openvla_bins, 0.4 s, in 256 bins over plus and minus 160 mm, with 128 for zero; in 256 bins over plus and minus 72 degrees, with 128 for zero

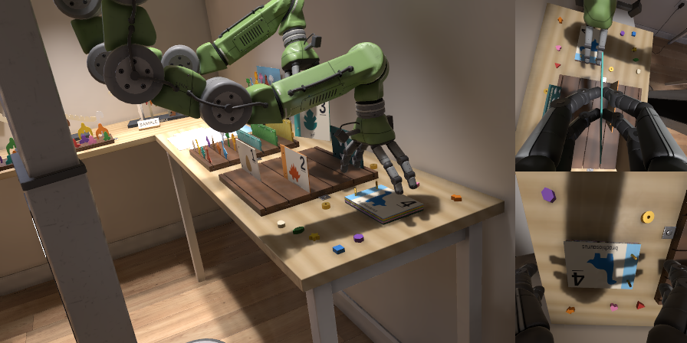R 263 18 1027, 16 93 33, -43 -24 87, 126, tips 19 -93 134, 18 92 135, -18 92 135, -18 -93 135. L 132 -175 1153, 23 97 -10, -87 16 -47, 0, tips 18 7 146, 18 -6 146, -18 -6 146, -18 7 146. Base. Camera 454, -16 -93 -34

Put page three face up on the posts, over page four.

95 83 91 137 92 102 255 128 128 128 128 128 128 128 128 128 128 128 128 151 136 115 96 101 144 0 128 128 128 128 128 128 128 128 128 128 129 129 128 128 128
